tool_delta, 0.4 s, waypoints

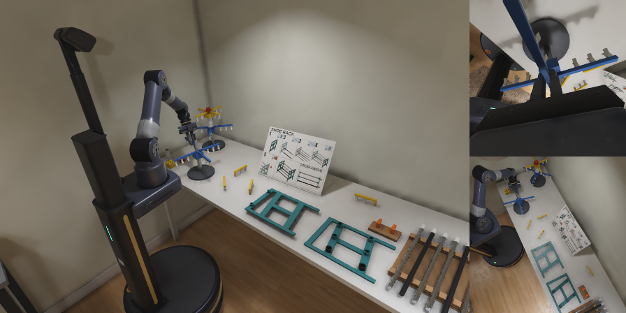R -339 759 1606, 20 93 -32, 84 1 54, 11. Base. Camera 960, -5 48 88, 100 10 0

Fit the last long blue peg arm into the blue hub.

R507501520500500500489 B500500500
